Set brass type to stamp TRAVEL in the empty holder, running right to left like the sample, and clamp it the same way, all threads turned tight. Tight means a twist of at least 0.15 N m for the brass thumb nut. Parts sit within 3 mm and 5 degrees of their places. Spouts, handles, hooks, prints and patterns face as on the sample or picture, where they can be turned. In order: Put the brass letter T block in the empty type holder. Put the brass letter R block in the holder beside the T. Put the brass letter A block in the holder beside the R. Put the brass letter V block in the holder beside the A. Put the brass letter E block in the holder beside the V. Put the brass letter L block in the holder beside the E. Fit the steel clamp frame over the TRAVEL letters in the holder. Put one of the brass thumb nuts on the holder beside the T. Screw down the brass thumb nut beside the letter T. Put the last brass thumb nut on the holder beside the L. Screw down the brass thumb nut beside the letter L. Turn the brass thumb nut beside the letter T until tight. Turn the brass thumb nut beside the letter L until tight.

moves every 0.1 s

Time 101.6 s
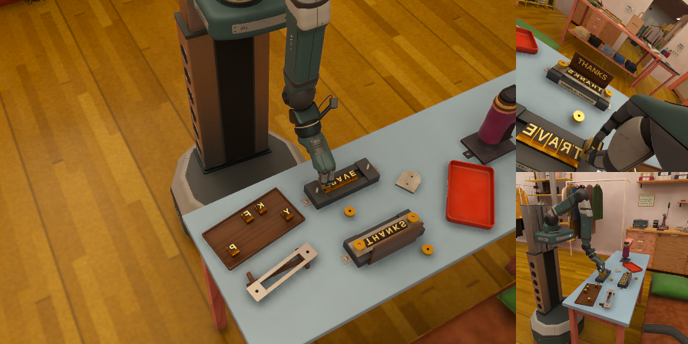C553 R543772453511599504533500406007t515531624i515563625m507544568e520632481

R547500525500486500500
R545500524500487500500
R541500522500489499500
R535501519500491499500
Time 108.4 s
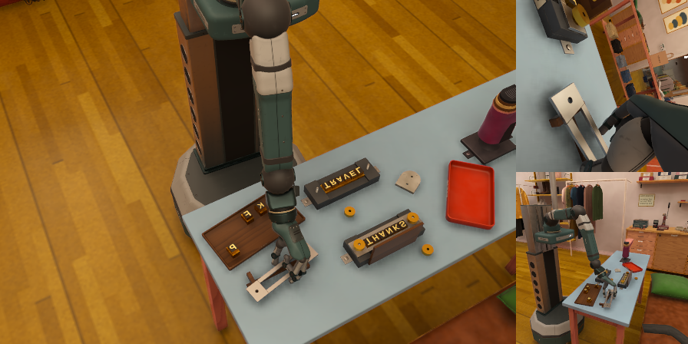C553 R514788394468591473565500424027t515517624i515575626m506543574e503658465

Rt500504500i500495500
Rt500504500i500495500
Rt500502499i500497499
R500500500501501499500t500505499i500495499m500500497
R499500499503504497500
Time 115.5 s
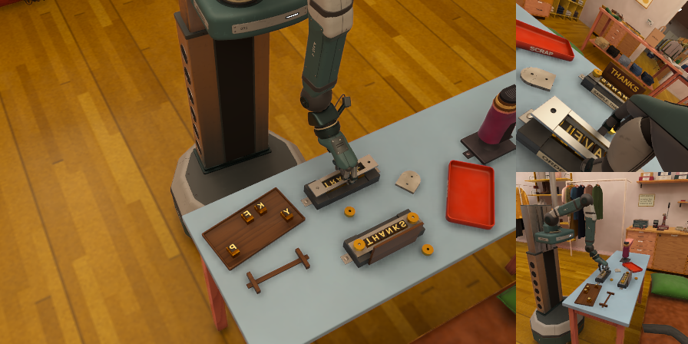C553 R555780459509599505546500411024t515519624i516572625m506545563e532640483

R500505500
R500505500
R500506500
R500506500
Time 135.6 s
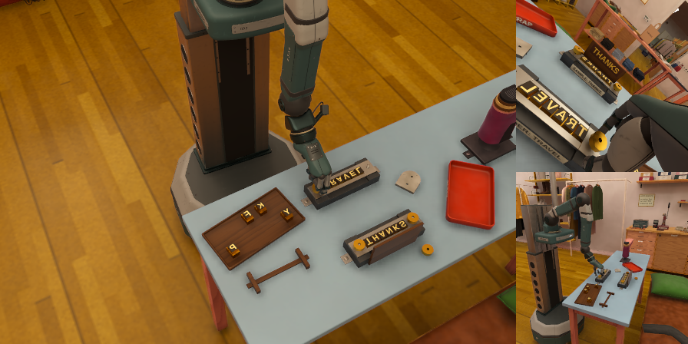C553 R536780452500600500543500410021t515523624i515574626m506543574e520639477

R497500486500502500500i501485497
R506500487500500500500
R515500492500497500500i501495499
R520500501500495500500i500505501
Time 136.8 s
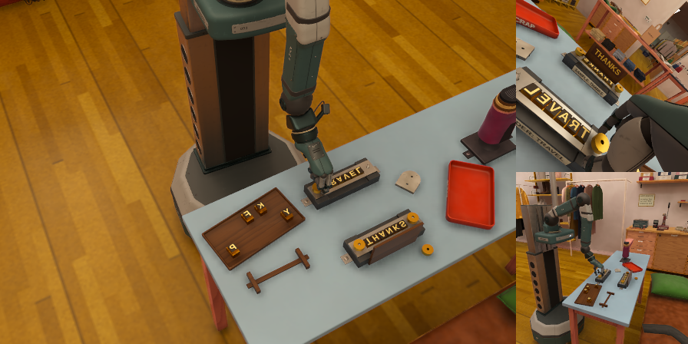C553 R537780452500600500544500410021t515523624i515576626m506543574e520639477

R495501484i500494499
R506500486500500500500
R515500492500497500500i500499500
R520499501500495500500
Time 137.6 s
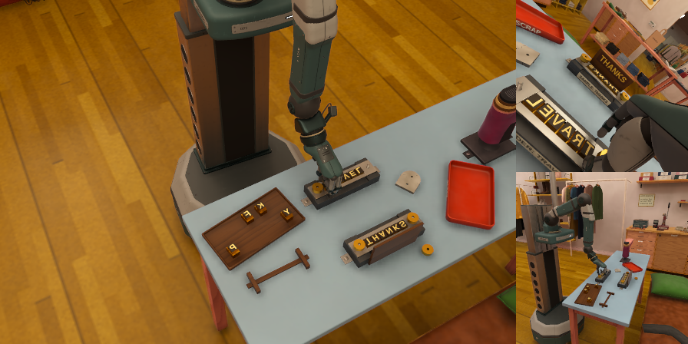C553 R543780452500600500548500413018t515524625i515571625m506543574e524639479

R485500508500503500500t500499500
R481500499500505500500
R482500491500506500500
R486501485501505500500
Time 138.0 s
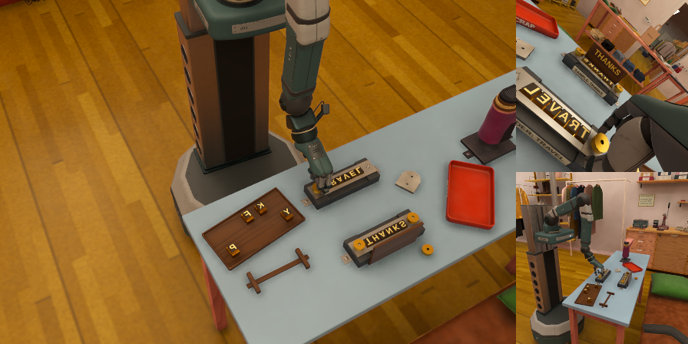C553 R537780452500600500543499410021t515523625i515575626m506543574e520639477

R495501484
R506500486500500500500i500496500
R515499492500497500500i500499500
R520499501500495500500
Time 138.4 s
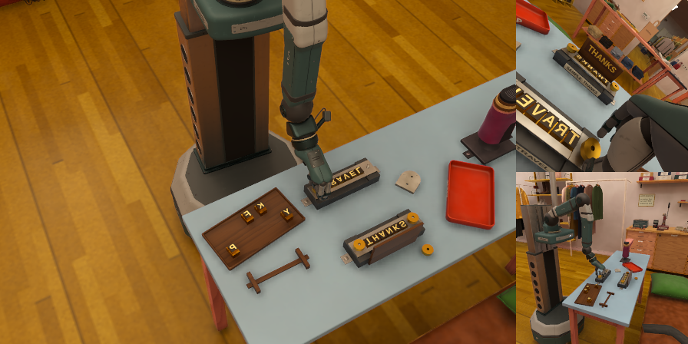C553 R538780448500600501543501410023t513519625i515570626m506543574e520639477

R519499507499495500500
R514500513499495500500t503508499
R504500516t502507499
R493500515500500500500t500502500
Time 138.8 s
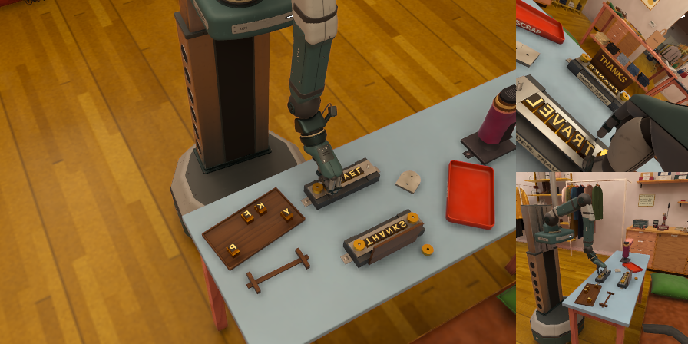C553 R543780452500600500549500413018t515524624i515570625m506543574e524639479

R484500508500503500500t500499500
R480501499500505500500
R482501491500506500500
R486501485501505500500
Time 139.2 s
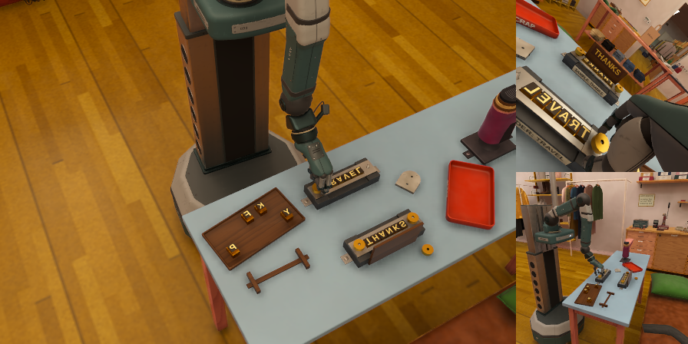C553 R537780452500600499543499410021t515523624i515575626m506543574e520639477

R495500484
R507500486500500500500i500496499
R516500492500497500500i500499500
R519500501500495500500t500501500
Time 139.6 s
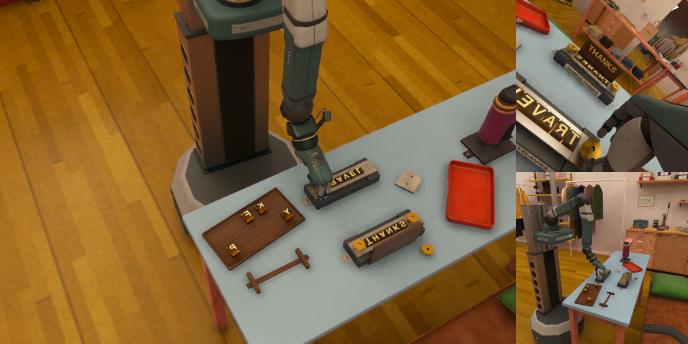C553 R537780448500600500542500409022t514520624i515570625m506543574e520640477

R519499507499495500500t502505500
R514500513499495500500t502508500
R503500516t502507500
R492500515500501500500t501502500
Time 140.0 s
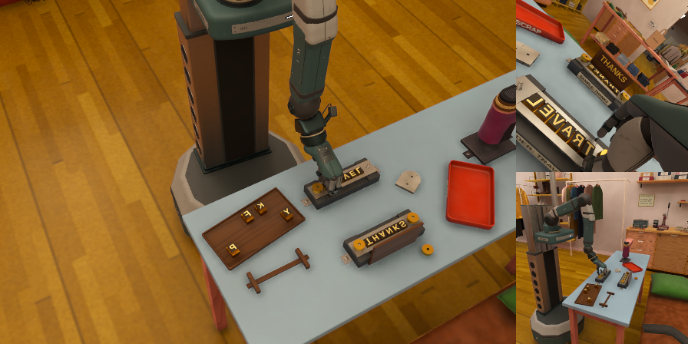C553 R543780452500600500549500413018t515524625i515571626m506543574e524639479

R485500508500503500500t500499500
R481500499500505500500
R482500491500506500500
R486500485501505500500
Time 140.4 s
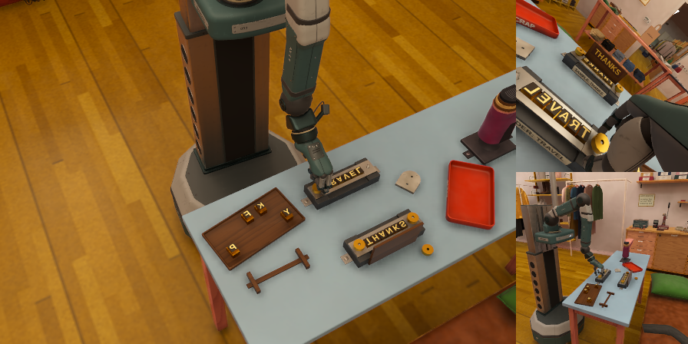C553 R537780452500600500543499410021t515523625i515575626m506543574e520639477

R495500484
R506500486500500500500i500496499
R515500492500497500500i500499500
R520500501500495500500
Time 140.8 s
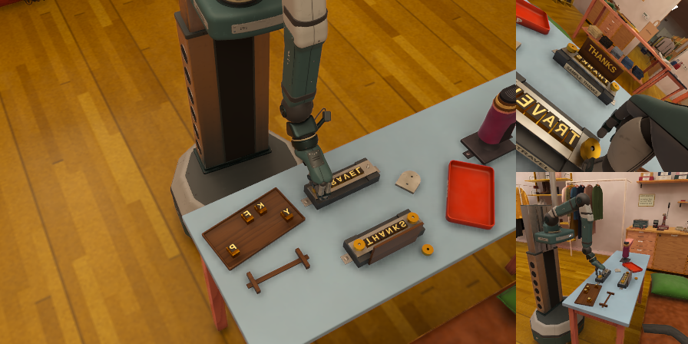C553 R537780448500600500542500409021t514520625i515570625m506543574e520640477

R519500507499495500500t502505499
R514500513499495500500t503508499
R503500516t502507499
R492499515500500500500t501502500
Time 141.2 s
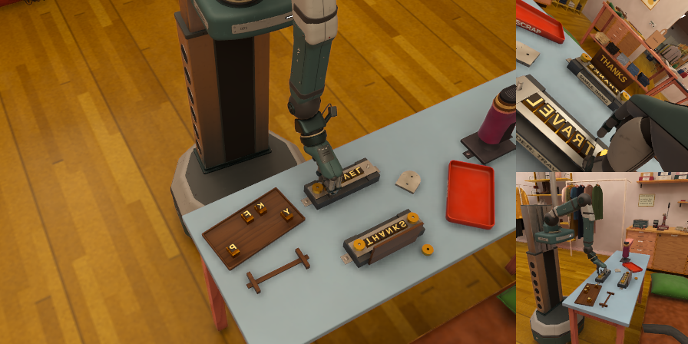C553 R543780452500600500549500413018t515524624i515571626m506543574e524639479

R485500508500503500500t500499500
R481501499500505500500
R482501491500506500500
R486501485501505500500
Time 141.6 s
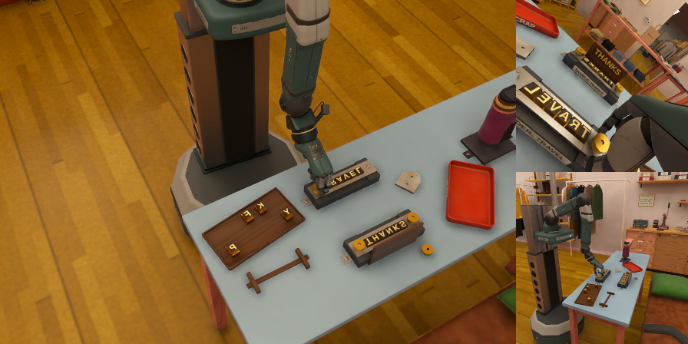C553 R537780452500600500543499410021t515523624i515575626m506543574e520639477

R495500484
R506500486500500500500i500497499
R515500492500497500500
R520500501500495500500t500501500
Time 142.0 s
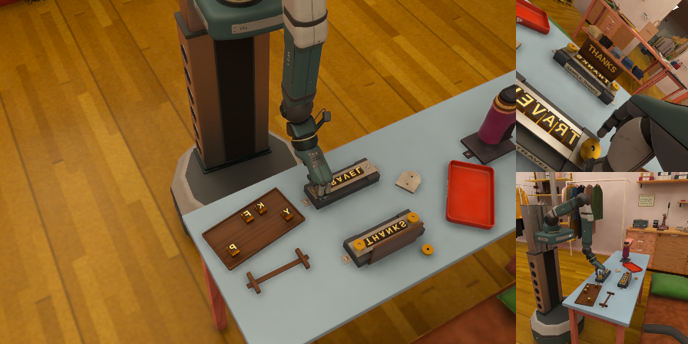C553 R538780448500600501543501410023t513518624i515570625m506543574e520640477

R519499507499495500500t502505500i500501500
R514500514499495500500t504508500
R503500516t503507499
R491500515500501500500t501502500
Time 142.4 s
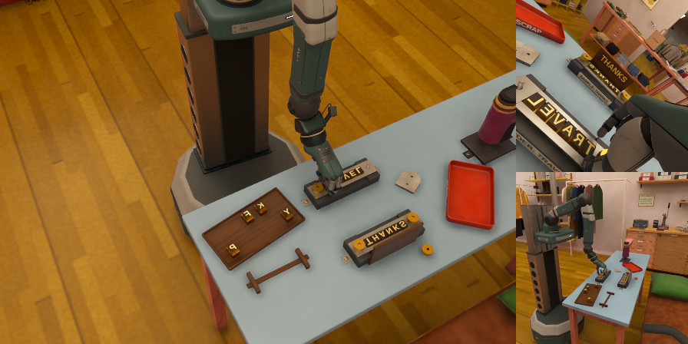C553 R543780452500600500549500413018t516524624i515571625m506543574e524640479

R484500509500503499500t500499500
R485500502500504500500t499498500
R489500498501503500500
R493500498i499498500
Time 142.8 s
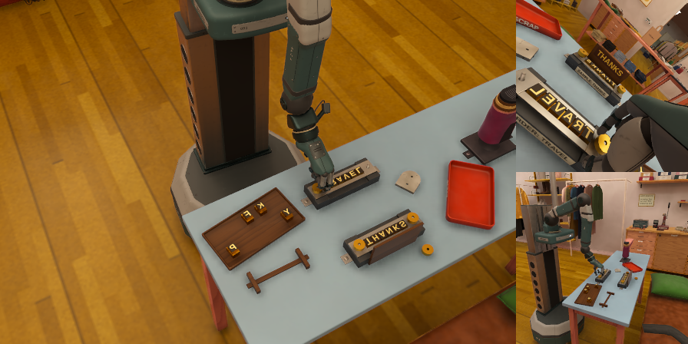C553 R538780454500600500545500411020t515523624i517573626m506543574e522639478

R494500499500501500500
Ri498496500
Ri498495499
Ri498494499
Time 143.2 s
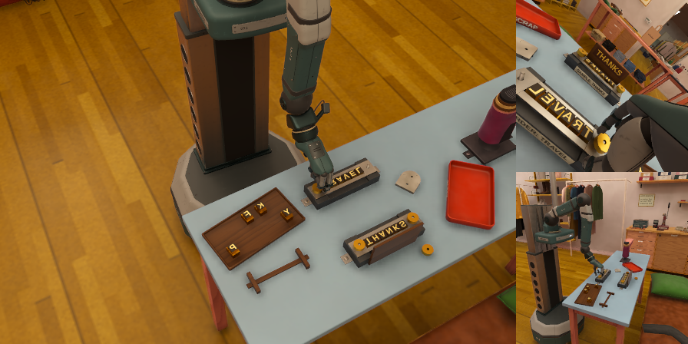C553 R538780454500600500545499411021t515523624i517574626m506543574e522639477

R495494499t500499500i498495499
R495481499
R500469496500500500500i497494499
R511463490500497501500i498497499
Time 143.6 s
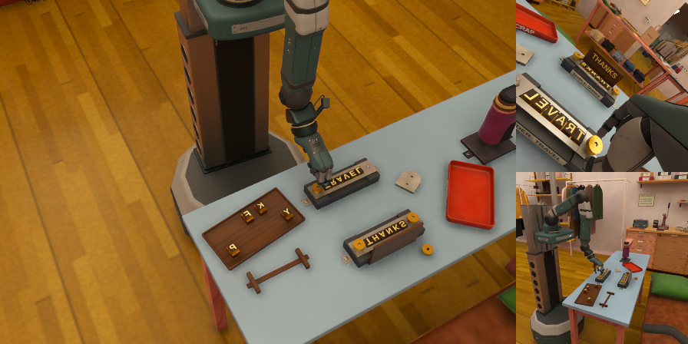C553 R537773453500600500545499410020t515522624i515570625m506543574e520633480

R525469483500494502500i500501500
R536483475499491502500i501502500
R544495471498490502500i501502500
R547500469498490502500
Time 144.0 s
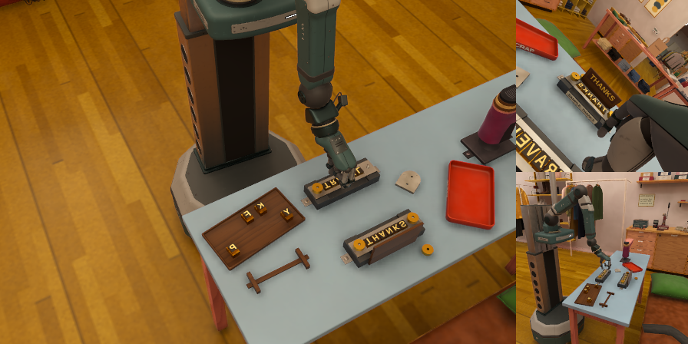C553 R551765444497600498554500416020t515522624i515571625m506543574e522627486

R547500470498490502500
R546499470498491502500
R545500470498491502500
R546500470497491502500
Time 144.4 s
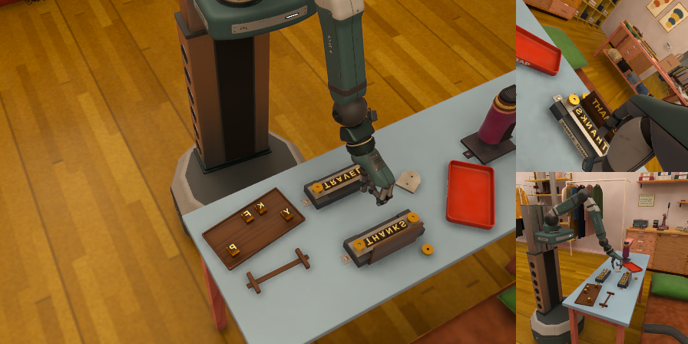C553 R570765432494600495565500424021t515522624i515572625m506543574e529633486

R546500470497491502500
R546500470498492502500
R546500470498493502500
R547500471497493501500
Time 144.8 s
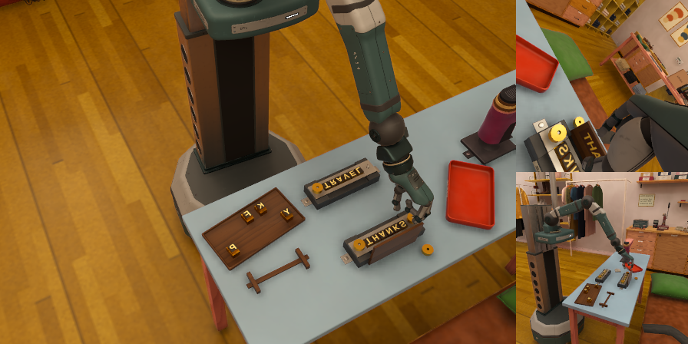C553 R589765419491599491574501433021t515522624i515572625m506543574e536644484

R546501471497493501500
R544504471497493502500
R537512475497494501500
R524525485498497500500
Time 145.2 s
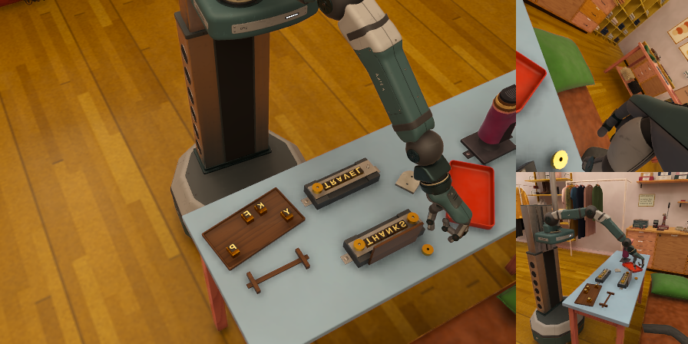C553 R607767407489599487580501440021t515522624i515572625m506543574e541662482

R511532494499498500500
R503530498
R501521499
R500511500
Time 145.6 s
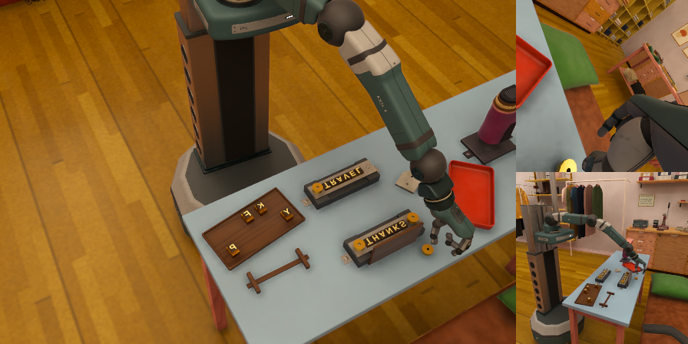C553 R610779406489598486581501441021t515522624i515572625m506543574e542677482

hold
hold
hold
R498501499502504498500
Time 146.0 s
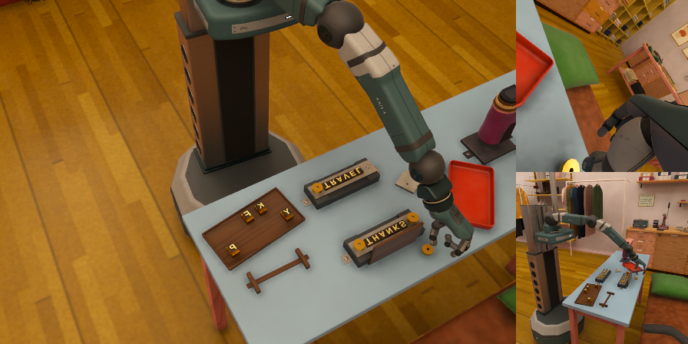C553 R610780406489598486581501441021t515522624i515572625m506543574e542677482

R495502498504508496500
R493503498506512494500
R492504498506514493500
R493507497506513494500
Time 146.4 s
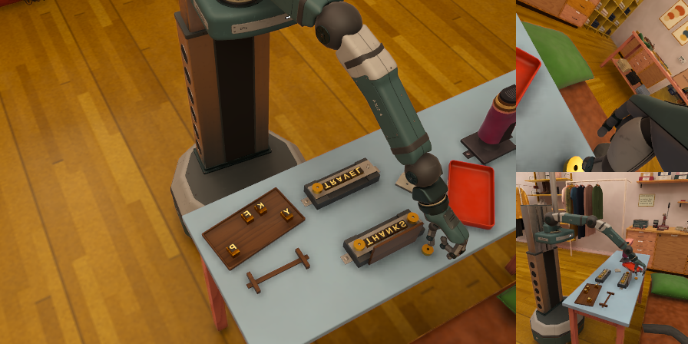C553 R608781405495600495571500429021t515522624i515572625m506543574e541677481

R494510497505510495500
R496513499503506497500
R498513500
R499509500
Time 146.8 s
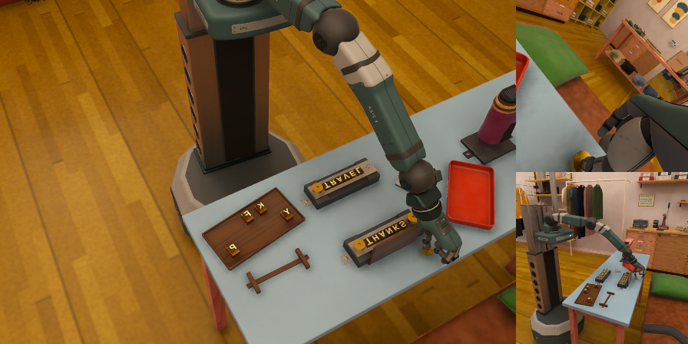C553 R606786405500600500564500423021t515522624i515572625m506543574e540682481

R500504499
R503504500
R507504501500499500500
R509504502500498500500
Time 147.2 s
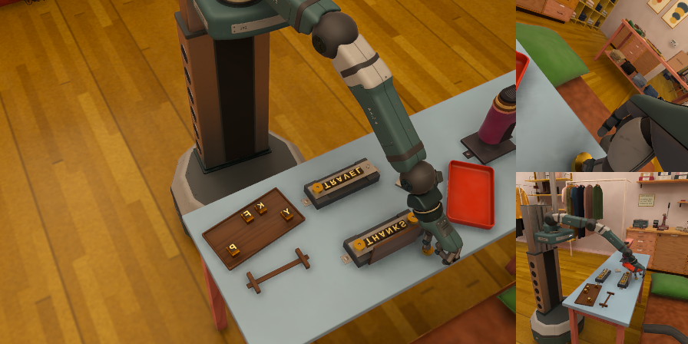C553 R607786405500600500564500423023t513519624i515572625m506543574e540684481

R509504502
R509503502t504503501
R509503502500499500500t505504501
R510504502499498500500
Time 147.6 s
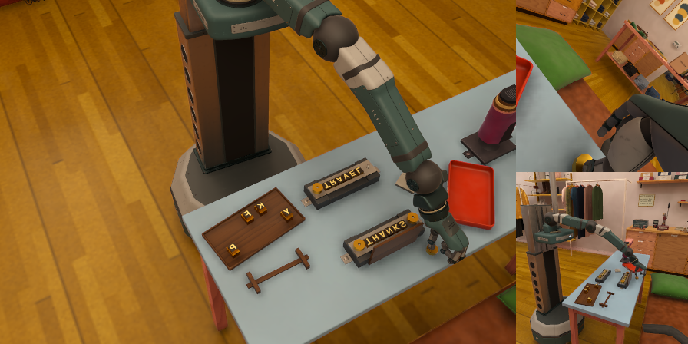C553 R611786405499600500565501424023t512519625i515572625m506543574e541688482

R510504502t506504500
R510504502t506505500
R509504502500499499500t506505499
R506501501t506505499
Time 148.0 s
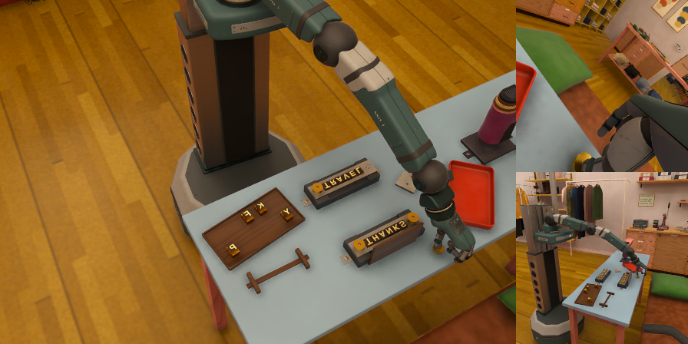C553 R615786406499600500567500425022t514520625i515572625m506543574e542692484

R502497501
hold
R500497500t499499500
R500500500500500500500t497497500
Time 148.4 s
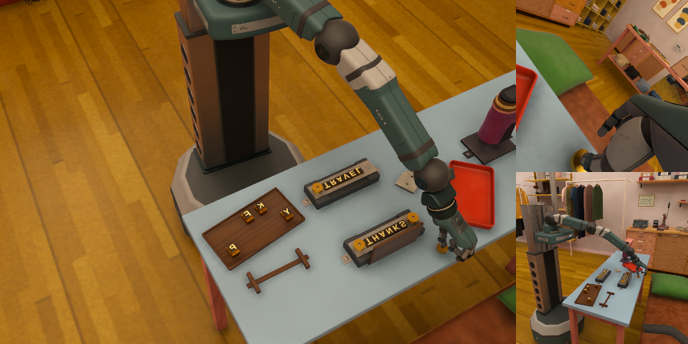C553 R615785406500600500567500426018t519524624i515572625m506543574e542691484

Rt496497500
hold
R500499500499499500500
R500499501497495502500
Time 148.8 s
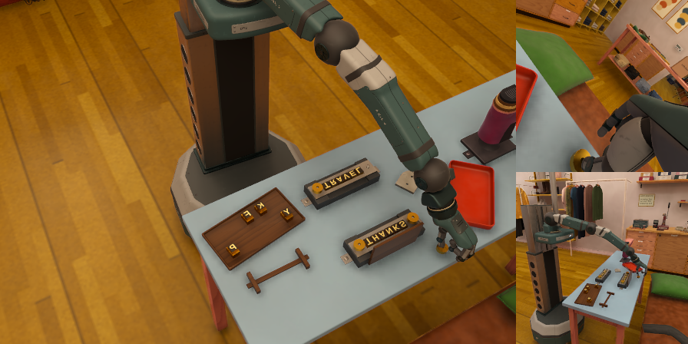C553 R615785406499600499567500426021t516522624i515572625m506543574e542691484

R500498502494491503500
R499497503491488505500
R499496503489486505500
R499497504489485506500
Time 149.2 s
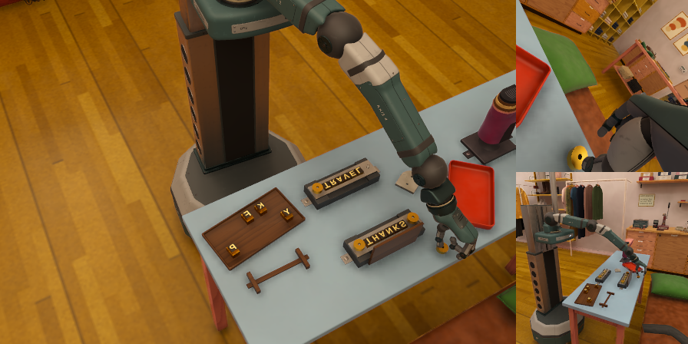C553 R615784407495599487578496438021t515522624i515572625m506543574e543685484

R499498504489485506500
R499497504489485506500
R499497504489486506500
R499498504489486507500
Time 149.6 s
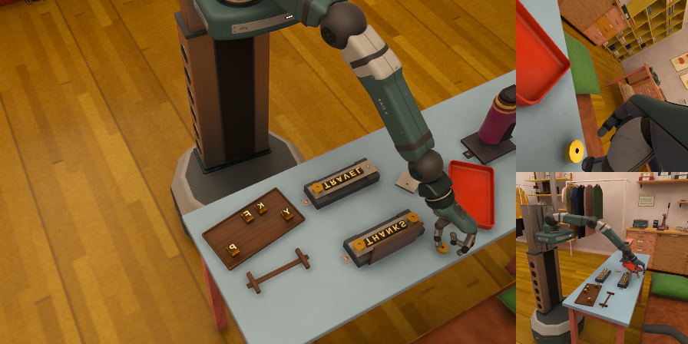C553 R614783408491595469590495457021t515522624i515572625m506543574e544679484

R499498503488486507500
R499498503488486507500
R498498504488487506500
R499498503489488506500
